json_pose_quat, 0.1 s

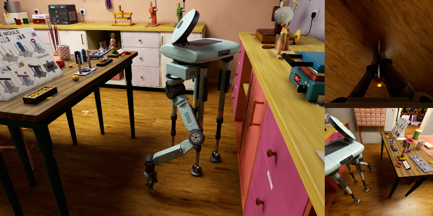R 515 73 35, 0 0 -100, 99 -11 0, 3. Base. Camera 1219 1103 1285, -56 -70 -43, -78 63 -1
{"arm": {"position": [0.515, 0.073, 0.035], "rotation": [0.003, 0.744, 0.668, 0.000], "gripper": 0.003}, "base": [0.000, 0.000, 0.000]}

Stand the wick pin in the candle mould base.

{"arm": {"position": [0.516, 0.073, 0.057], "rotation": [0.004, 0.744, 0.668, 0.000], "gripper": 0.000}}
